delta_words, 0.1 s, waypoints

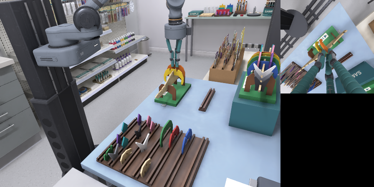R 145 378 938, -1 100 1, 51 0 86, 11. Base. Camera 1342, -5 49 87, 100 9 0

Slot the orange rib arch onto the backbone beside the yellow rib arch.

R right 1 down 8 tipaway 0 close 11 B500500500
